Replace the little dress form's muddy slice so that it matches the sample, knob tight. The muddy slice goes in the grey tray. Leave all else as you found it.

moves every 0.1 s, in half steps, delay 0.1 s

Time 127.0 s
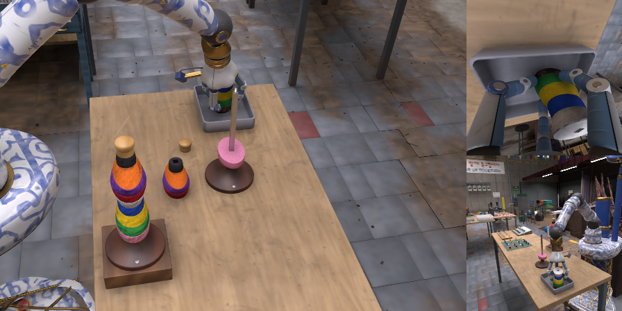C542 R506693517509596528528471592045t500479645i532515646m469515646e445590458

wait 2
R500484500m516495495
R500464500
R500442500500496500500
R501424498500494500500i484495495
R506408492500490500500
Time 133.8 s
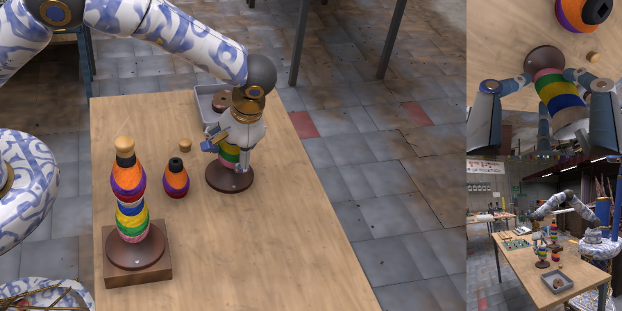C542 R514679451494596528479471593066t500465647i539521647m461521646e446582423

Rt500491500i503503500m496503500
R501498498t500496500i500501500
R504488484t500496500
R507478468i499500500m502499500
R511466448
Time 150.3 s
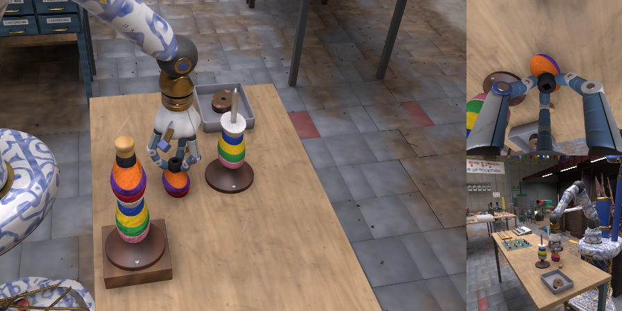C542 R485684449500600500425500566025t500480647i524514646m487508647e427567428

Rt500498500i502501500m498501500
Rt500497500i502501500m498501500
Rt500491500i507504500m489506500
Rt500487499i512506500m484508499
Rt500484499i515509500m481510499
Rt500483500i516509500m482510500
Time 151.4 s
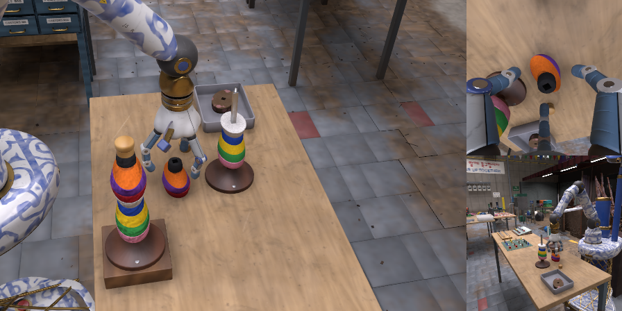C542 R485684449500600500425500566087t500450647i548528647m457525647e427567428

Ri496498500
Ri497498500
hold
hold
R499514497
R500532496
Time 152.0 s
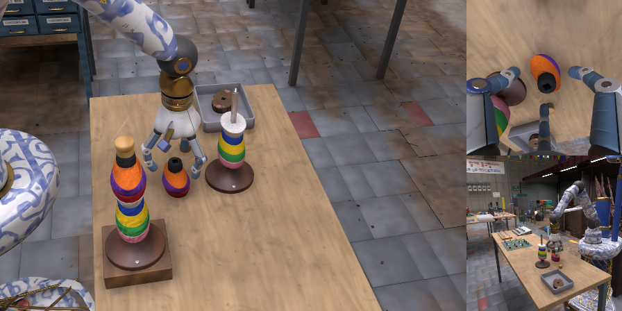C542 R485684449500600500425500566084t500450647i544525647m457525647e427567428

R502548496
R501554498t500503500i498499500m502498500
R498548499t500508500i493496500m507496500
R498536499t500512500i490494500m510494500
R500518500t500512500i490494500m510494500
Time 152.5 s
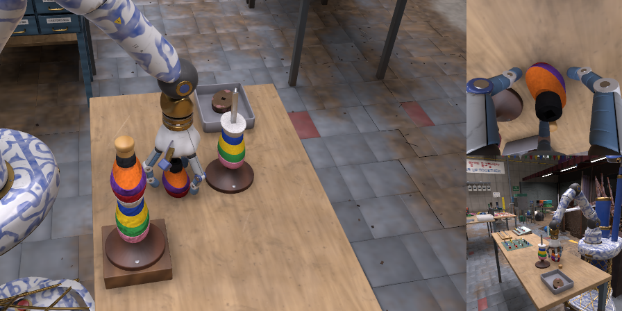C542 R485697449500600500425500566071t500457647i539522647m462522647e435572429

Rt500512500i489494500m511494500
Rt500503500i489494500m500501500
Rt500503499i498499499m502498499
Rt500506498i494497498m507495498
Rt500510497i491494496m513492496
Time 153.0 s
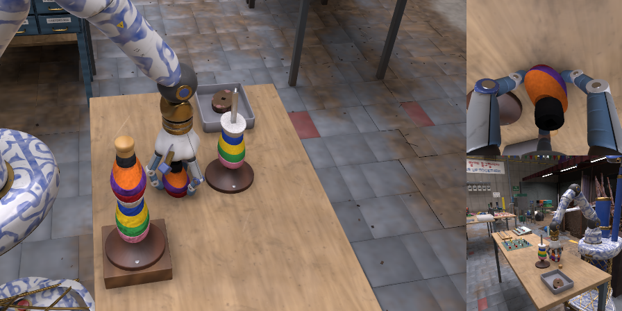C542 R485697449500600500425500566062t500462647i533519648m465520647e436573429

R500498500t500511497i488493496m514492496
R500482500
R500460500
R500432500
R500410500500502500500
R500396500500504500500
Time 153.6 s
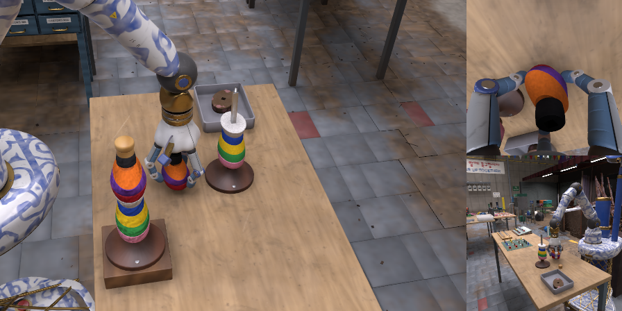C542 R485690449500600500425500566059t500463647i532519647m466520646e431569428

R500390500
R504390502499504502500
R509390504
R521392507500504500500
R531394509500504500500
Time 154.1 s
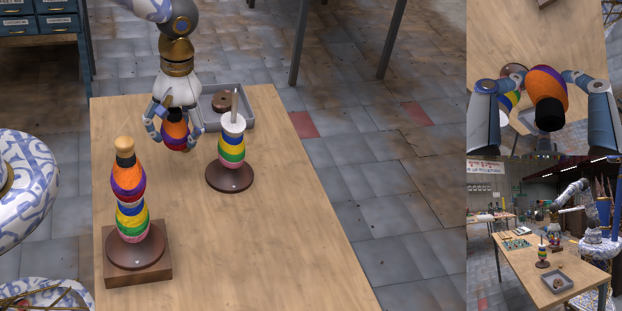C542 R486659449500600500428501569059t500463647i532519647m466520646e414562428

R544400514
R558410518501504503500
R571420523
R581432525500506500500
R586456527
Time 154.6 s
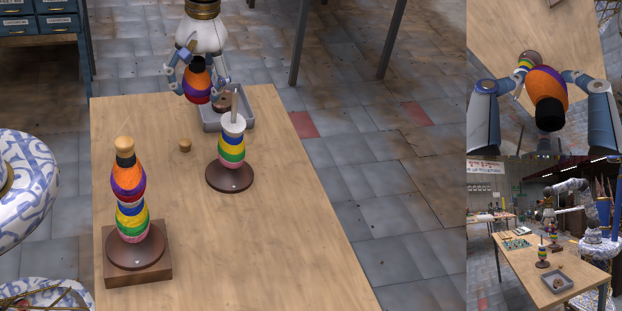C542 R497636453500600500430500571059t500463647i532519647m466520646e421564429

R582484526500506500500
R556514517
R526532506
R506524500
hold
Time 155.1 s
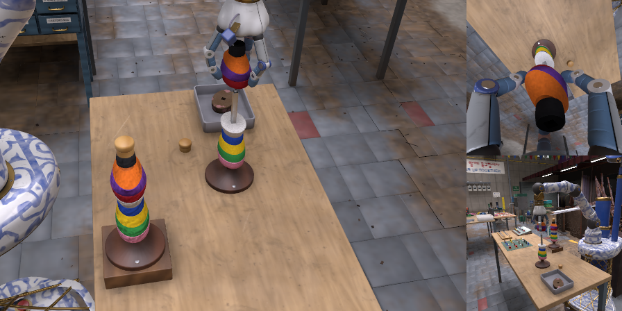C542 R513633458499600500432500573059t500463647i532519647m466520646e437574432

R500502500
hold
R500500500
R500504500
R500508500
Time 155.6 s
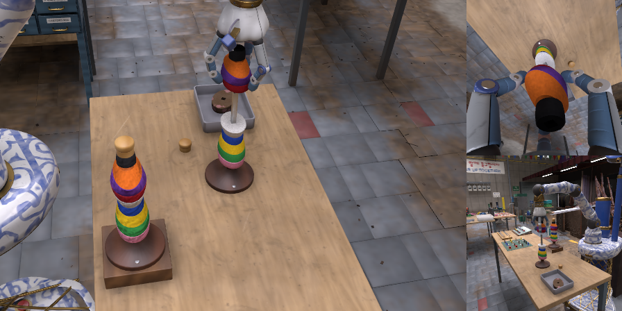C542 R513635458500600500432500573059t500463647i532519647m466520646e437574432

R501510498
R501510498
R500510500
R500510500
R500510500
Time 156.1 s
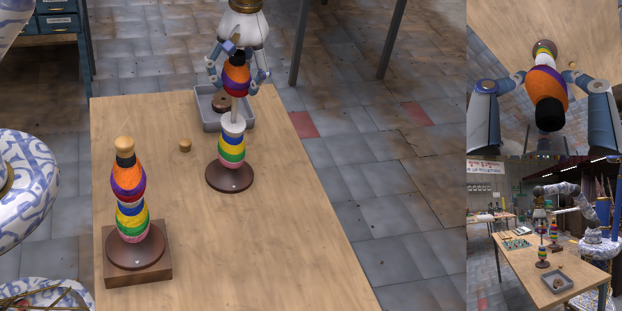C542 R514637458500600500432500573059t500463647i532519647m466520646e437574432

R498508499
R498508499
R500508500
R500510500
R500510500
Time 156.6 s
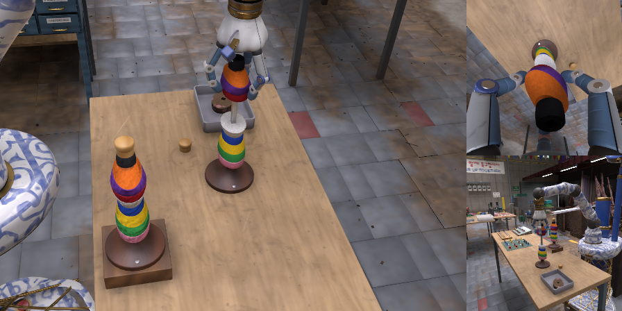C542 R513640458500600500432500573059t500463647i532519647m466520646e437574432

R500508500
R500510500i489492496m512493497
R500508500
hold
hold
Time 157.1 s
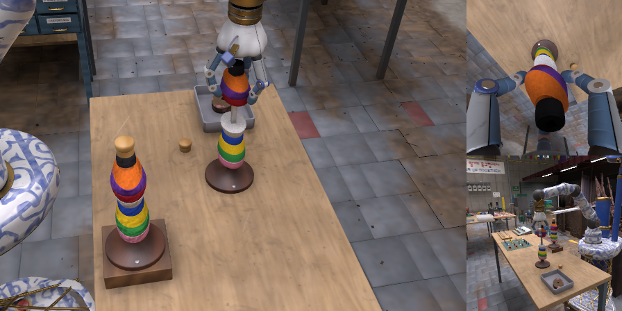C542 R513643458500600500432500573059t500463647i532519646m466520646e437574432

hold
R500514500
R500530500
R501540498
R501542498
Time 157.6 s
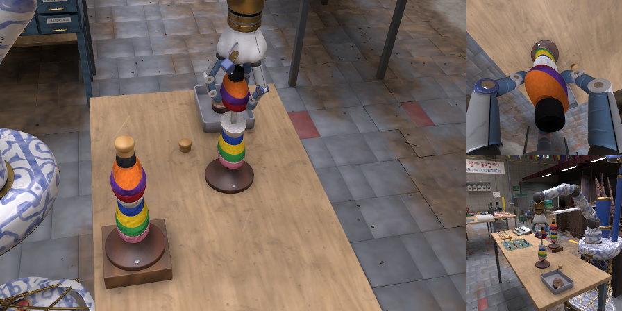C542 R514647458500600500432500573059t500463647i533519646m466520646e437574432

R500542500
R500542500
R500538500
R500530500500502500500t500507498i491495498m509495498
R500518500500504500500t500502500i497498500m503498500
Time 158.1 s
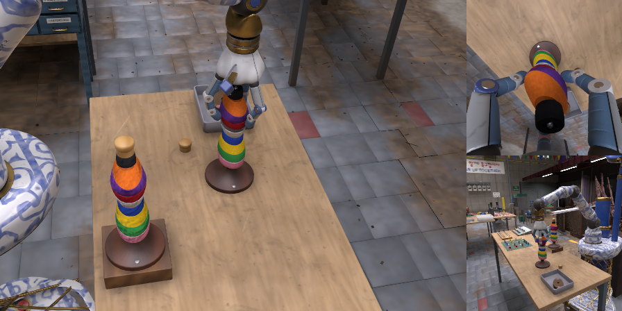C542 R514658458500600500432500574059t500463647i533519646m466520646e439576432

R501506498501506498500t500499500i501500500m499500500
R501500498500502500500t500499500i501500500m499500500
R500502500500496500500t500498500i501501500m498501500
R500500500t500497500i502501500m498501500
Rt500493500i505503500m495503500
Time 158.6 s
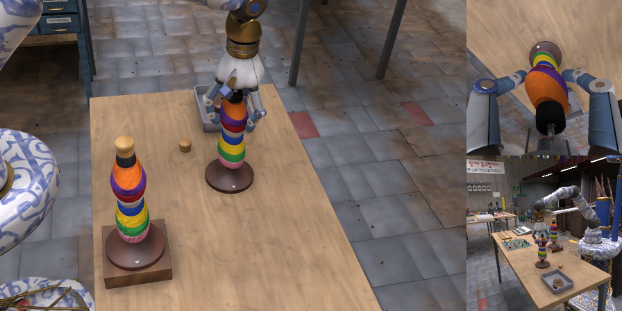C542 R514659458500600500433500574064t500461647i535520647m464521647e439576432

Rt500489500i509505500m491505500
Ri507504500m494503500
hold
R500498500t500504500i497498500m503498500
R500480500t500511500i491495500m508495500
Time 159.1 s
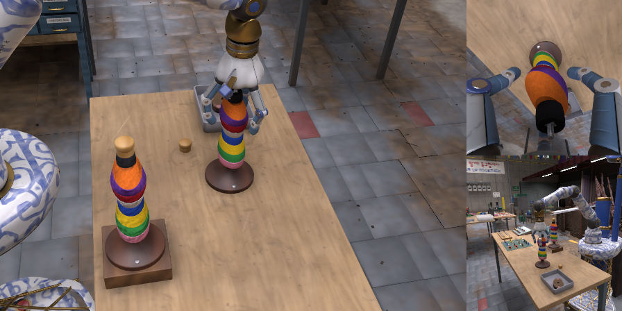C542 R514659458500600500433500574082t500450647i542524647m457525647e439576431

R500460500t500512500i489494500m510494500
R500436500t500512500i489494500m510494500
R500420500t500503499i497499499m503498499
R500410500t500506498i493496498m508496498
R493416501t500509498i489494497m512493497
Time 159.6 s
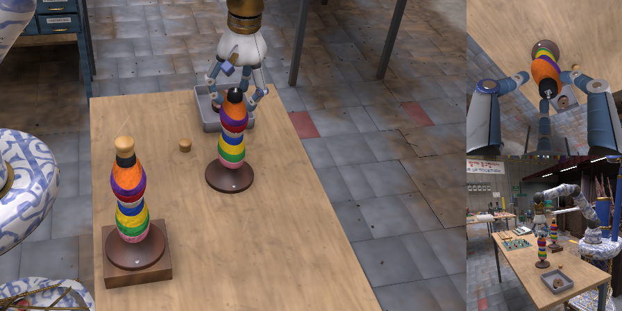C542 R514644458500600500433500574056t500464646i531518646m468519646e437574432

R462458503499498502500t500502501i498499501m503498501
R426506506500496500500t500501500i498499500m501499500
R410540512500494500500t500496502i504502502m496502502
R415556523500494500500t500498501
R429562544499494502500
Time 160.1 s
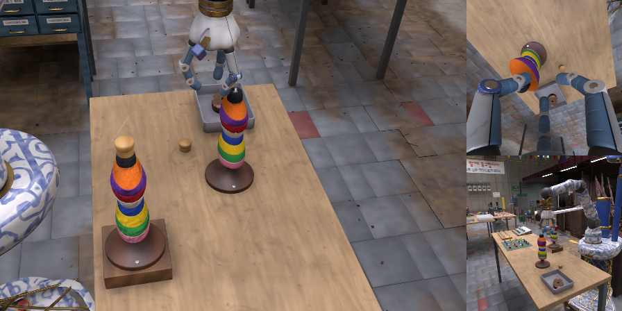C542 R499642460501600500430501572047t500468646i526515646m473516646e425567431

R444564561499494502500
R462570569
R476578568500496500500
R484588554500494500500
R489598537502494501500
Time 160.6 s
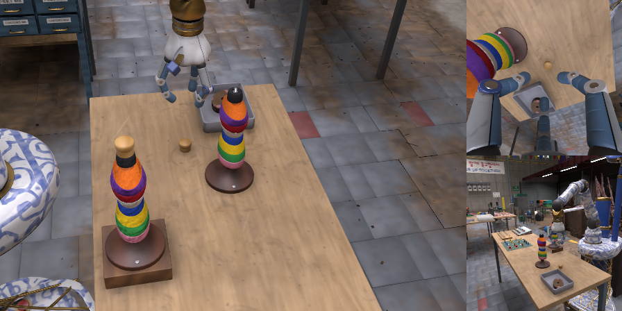C542 R488661476500600499427501569049t500467647i528516647m472516647e423566435

R493600521502494501500
R495596511
R498578504501496498500
R500556500
R500528500
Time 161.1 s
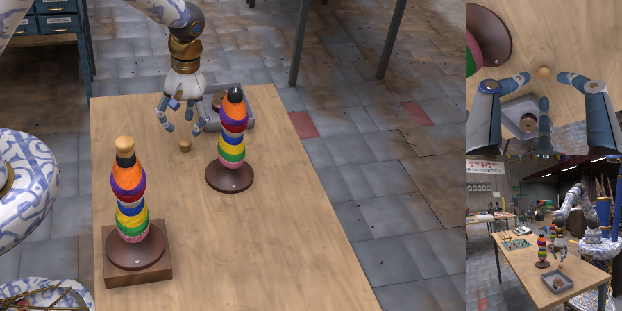C542 R486684480500600500424500565049t500467647i528516647m472516647e434573440

hold
hold
hold
hold
R501518498
R502538496t500504500i497498500m503498500
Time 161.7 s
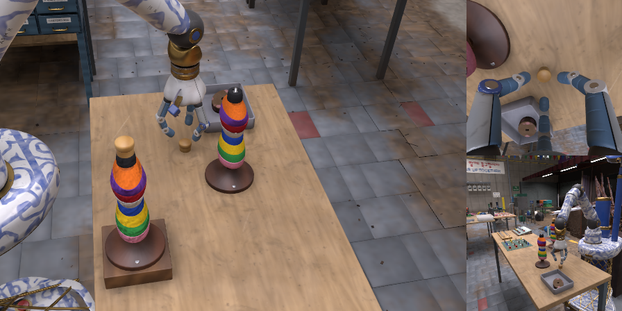C542 R486687480500600500424500565049t500467647i528516647m472516647e435574441

R503546499t500509500i492496500m508496500
R501540498t500513500i489494500m511494500
R500524500t500513500i489494500m511494500
R500508500t500507499i494497499m506496499
Rt500504498i494497497m505497497
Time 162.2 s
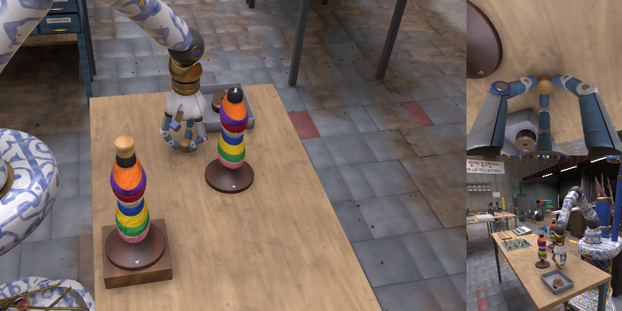C542 R487696480500600500424500565025t500480647i518511647m482511647e440578443

Rt500508495i489493493m511494493
Rt500512494i483490491m517491491
Rt500512494i484491491m516491492
R500496500
R500482500500498500500
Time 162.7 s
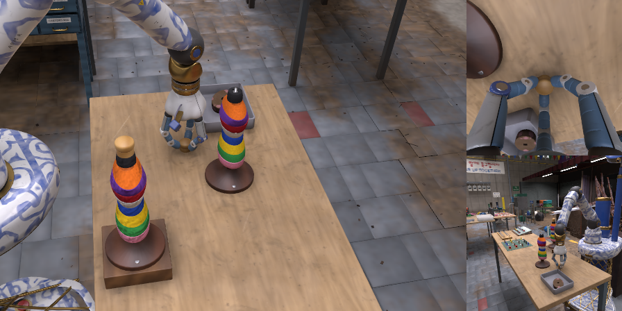C542 R487696480500600500424500565023t500481646i517510646m483510646e440578443

R500464500500496500500i485491492
R500438500500490500500
R500416500500486500500
R500400500500482500500
R501396498499480502500
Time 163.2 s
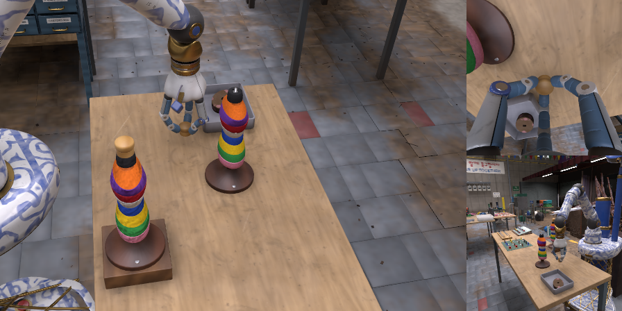C542 R487681480501600500419501559023t500481646i517510646m483510646e434573440

R503394499499478502500
R508394497499478502500
R515396489500478500500
R524400480500476500500
R537408468499476502500
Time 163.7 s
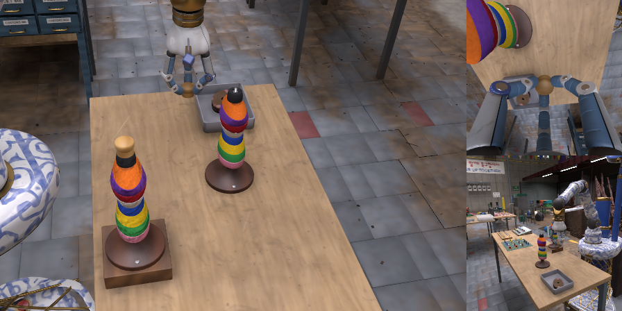C542 R489654478501600500409501542023t500481646i517510646m483510646e425566435

R549416460499474502500
R562432450501474503500
R569444444500476500500
R572458441500478500500
R569470444500480500500
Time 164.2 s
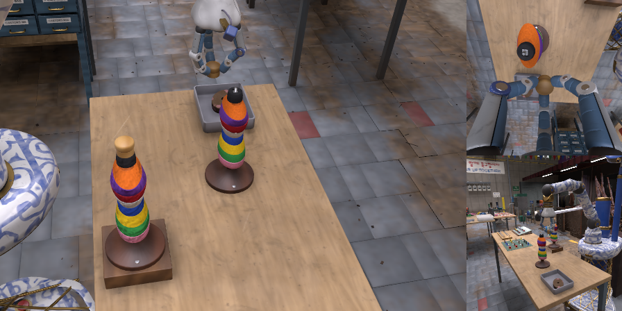C542 R503634466500600500402500521023t500481646i517510646m483510646e428568431

R552492459500484500500
R532512475500490500500
R514514488
hold
hold
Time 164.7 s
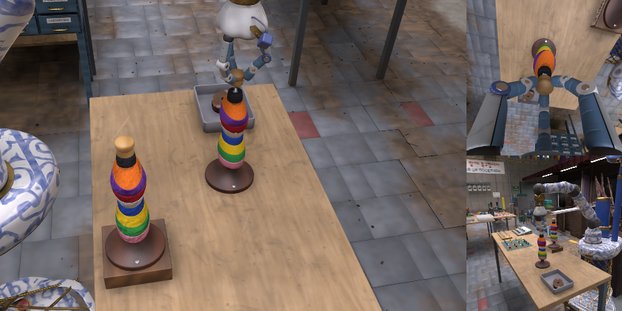C542 R513634458500600500401500511023t500481646i517510646m483510646e437574429

hold
R500502500
R498508499
R498510499
R498510499
R500510500
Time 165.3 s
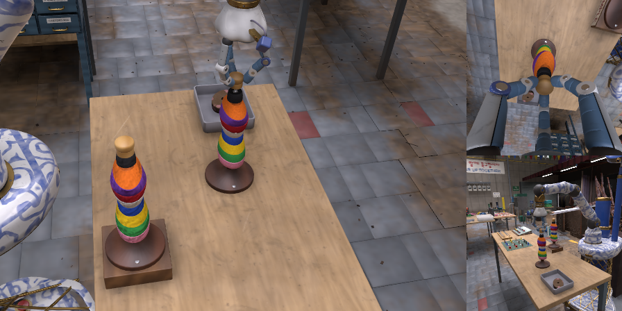C542 R512635458500600500401500511023t500481646i517510646m483510646e437573429

R500508500
R500508500t500511495m515493493
R500508500
R500508500
R498506499
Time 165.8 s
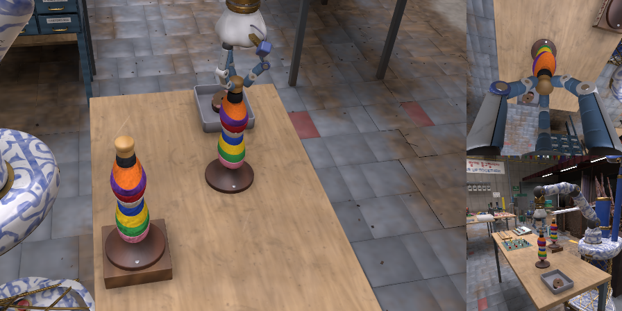C542 R512637458500600500401500511023t500481646i517510646m483510646e437573429

hold
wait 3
R500508500500550500500t500515493i481490490m519491490
R498508499498600499500i480489489m520490489
R498506499498622499500t500515493
R500506500500624500500
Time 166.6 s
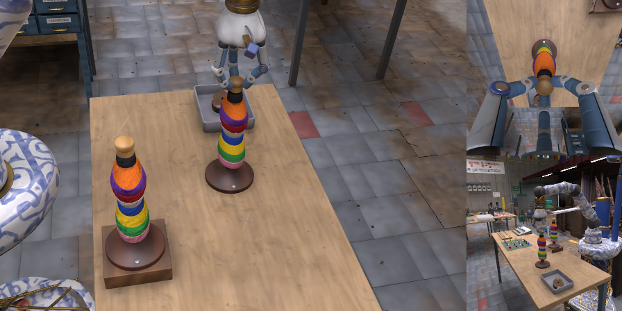C542 R512638458501600500410501543023t500481646i517509646m483510646e436573430

R500506500500626500500
R500508500499626502500
R500508500500624500500
R500506500500624500500
R499506502500626500500
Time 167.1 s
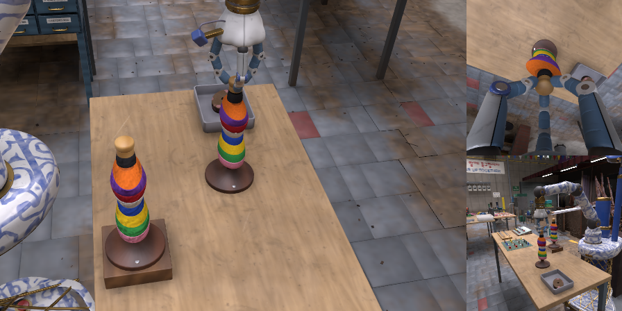C542 R512638458500600500498500600022t500481646i517509646m483510646e434572435

R500508500500626500500
R500508500498626499500
R500506500497626501500
R500506500499626502500
R500508500500624500500
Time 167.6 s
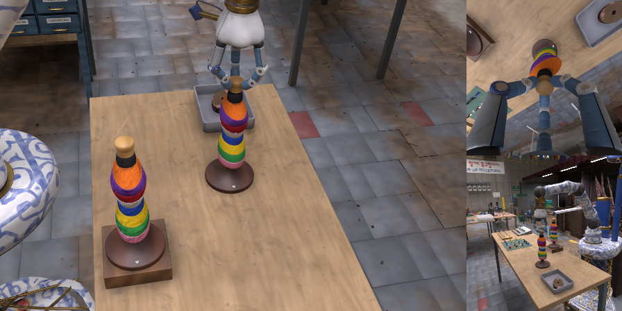C542 R512638458500600500589500545022t500481646i517509646m483510646e433572439

R500508500498624499500
R500506500498626499500
R500506500498626499500
R500508500498626499500
R500508500500626500500
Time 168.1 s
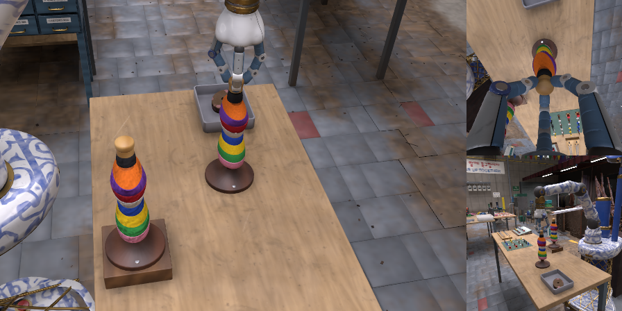C542 R512638458501600500572499431022t500481646i517509646m483510646e432572444

R500508500500626500500
R500508500499624502500
R500508500497624501500i479490489m519488489
R500506500498626499500
R500506500498626499500
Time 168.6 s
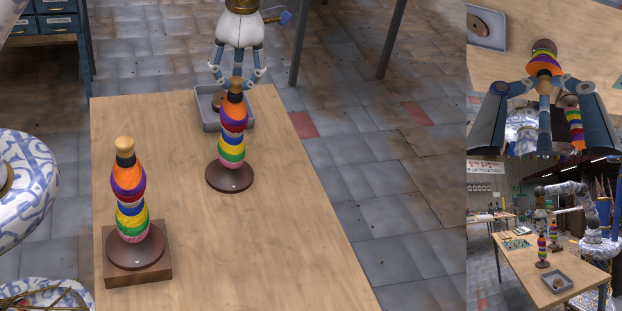C542 R512638458500600500470500405022t500481646i517509646m483510646e431573449

R498508499500626500500
R498508499499616502500t500512494i484493492m515492492
R498506499499572502500t500504498i494497498m505497498
R500506500499518502500t500499500i500501500m500501500
R500506500500456500500i501501500m499501500
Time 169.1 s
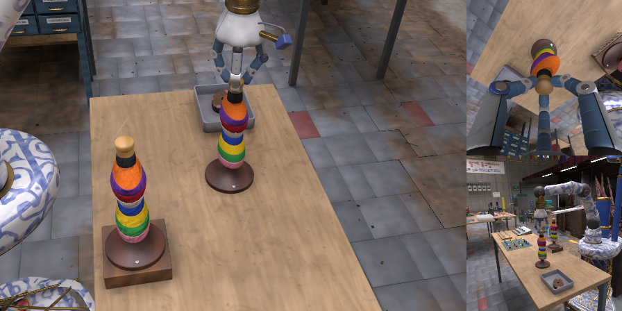C542 R512638458500600500408500461023t500480646i517509646m483509646e431574453

R500506500500410500500t500499500i501501500m499501500
R500502500502386501500t500499500i502500500m499501500
R500500500501382503500t500495500i504502500m496503500
R500500500500384500500t500494500i505503500m495503500
R500498500500384500500
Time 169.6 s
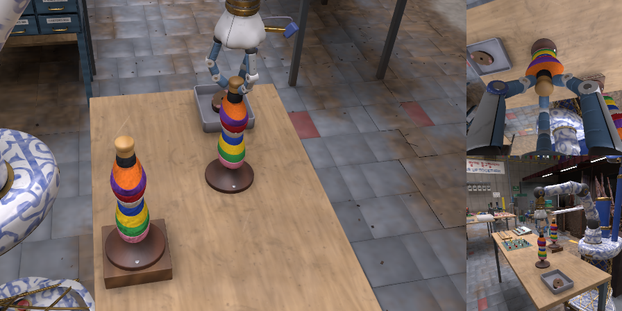C542 R512639458500600500468500405032t500475646i521512646m479512646e432573449

R498498499502382501500
R500498500502382501500
R500500500502384501500
R500500500502384501500
R500500500502384501500
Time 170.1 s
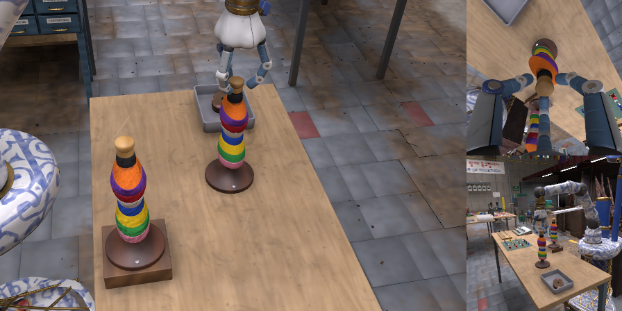C542 R512638458500600500558500419040t500472646i524514646m476514646e432573445

R500498500500384500500
R500498500500384500500
R500500500502382501500
R500500500502382501500
R500500500500384500500
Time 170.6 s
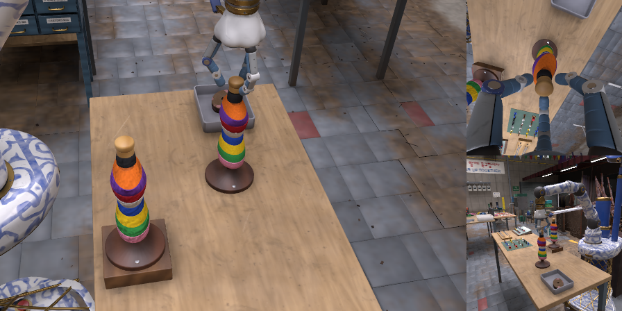C542 R512638458500600500599500511040t500472646i525514646m476514646e433572441

R500498500500384500500
R500498500499384502500
R500500500499384502500
R502500501502384501500
R500500500502382501500
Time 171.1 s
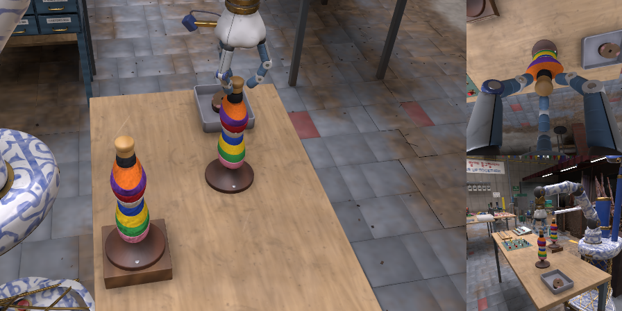C542 R512638458500600499540501592040t500472646i525514646m476514646e434572437

R500498500502382501500
R500500500500384500500
R500500500500384500500t500502500i498499500m502499500
R500500500500384500500t500507500i493496500m506497500
R500498500502392501500t500511500i490494500m510495500
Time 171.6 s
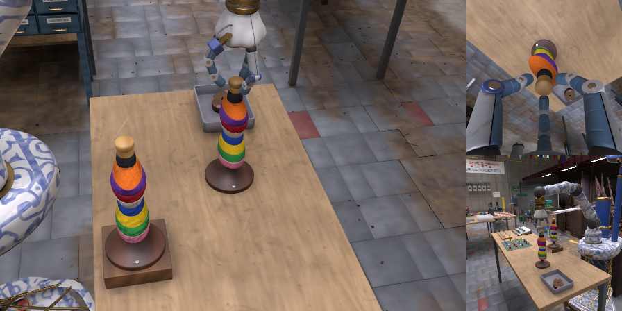C542 R512638458500600500439500580040t500472646i524514646m476514646e435573433

R500498500502430501500t500511500i490494500m510495500
R500498500500472500500t500501499i498499499m502499499
Rt500505496i492494494m508496495
Rt500511494i485490490m514492491
R500500500500510500500t500510495i486491492m512493493
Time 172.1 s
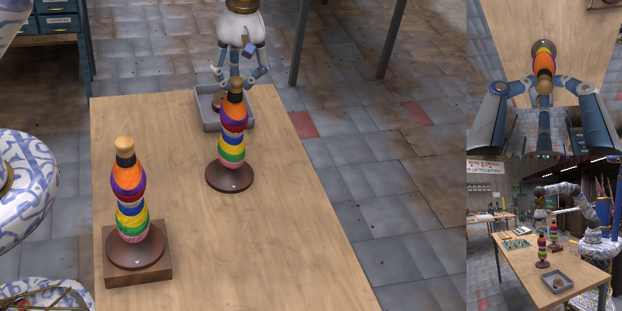C542 R512638458500600500408500538026t500479646i518511647m482510646e436573431

R500498500500550500500i487491493
R500498500500596500500
R500498500498620499500t500510496i486491493m512493494
R500498500498624499500t500512495i484490491m513491493
R500498500498624499500t500514494i482489489m515490491
